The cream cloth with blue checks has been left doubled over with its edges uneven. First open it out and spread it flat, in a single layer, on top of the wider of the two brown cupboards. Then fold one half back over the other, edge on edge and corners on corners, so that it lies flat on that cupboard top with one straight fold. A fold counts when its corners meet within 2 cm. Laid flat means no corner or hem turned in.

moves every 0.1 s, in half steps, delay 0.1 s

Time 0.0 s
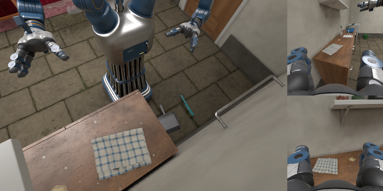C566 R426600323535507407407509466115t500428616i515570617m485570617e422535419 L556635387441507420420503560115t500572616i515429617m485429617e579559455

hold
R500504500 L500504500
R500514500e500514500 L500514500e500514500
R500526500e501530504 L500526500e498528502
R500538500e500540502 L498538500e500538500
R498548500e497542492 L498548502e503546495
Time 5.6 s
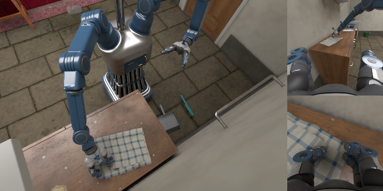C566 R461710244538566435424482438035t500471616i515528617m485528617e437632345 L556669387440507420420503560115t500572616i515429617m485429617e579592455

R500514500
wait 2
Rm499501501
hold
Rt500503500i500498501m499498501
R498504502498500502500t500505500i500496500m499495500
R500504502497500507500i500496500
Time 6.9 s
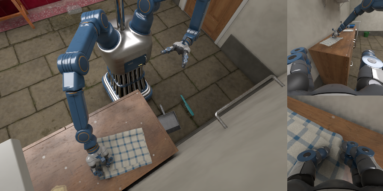C566 R462712244534564432425474439021t500478616i515522617m486522618e435633345 L556669387440507420420503560115t500572616i515429617m485429617e579592455

R501510504492500513500t500504500i500495500m499494499
R503516506492498513500t500503501i500495500m499494500
R500510502490500514500t500503501i500494500m499494501e427556511
R494504499488502516500t500502502i500493503m499493503e437558511
R492504497487500518500t500502502i500493502m499492501
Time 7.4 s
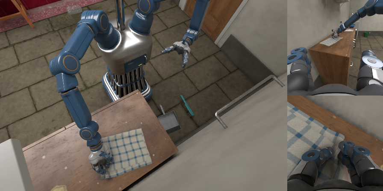C566 R463712245527561426429461441007t500487614i515516618m486516619e422640346 L556669388440507420420503560115t500572616i515429617m485429617e579592455

R498504498488500514500t500503501i500492500m499492499
R500504500493500509500t500503501i500492497m499492497
R498504500497500505500t500504501
Rt500505500m500498499
R500504500t500505500
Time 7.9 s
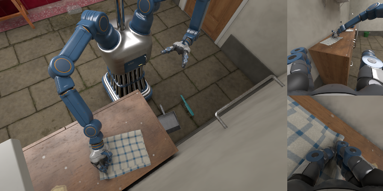C566 R462712245521557421434449445000t500491616i515507619m485510621e416646348 L556669387440507420420503560115t500572616i515429617m485429617e579592455

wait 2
Rt500503498i500501501m500497499
Rt500507496i500498499m500493497
Rt500510493i500494497m500489495
R500502500t500511492i500492496m500488494
Rt500511493
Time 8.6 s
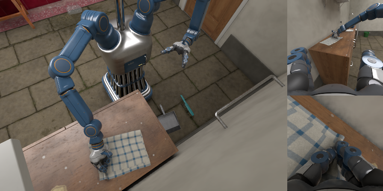C566 R462712245521557421434449445000t500495616i516507619m485512621e416646348 L556669387440507420420503560115t500572616i515429617m485429617e579592455

hold
Rm500488494
R498494502
R499484506
R499470508
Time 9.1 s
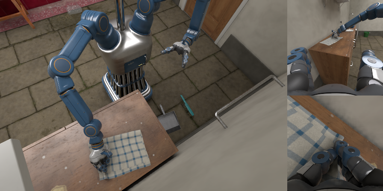C566 R462711245521558421434449445000t500497615i517506619m483512621e416646348 L556669387440507420420503560115t500572616i515429617m485429617e579592455

R498462510t500508494
R496460511
R496460511i498493496m503488494e487466510
R498458510e489466510
R498458510t500507495e491466509
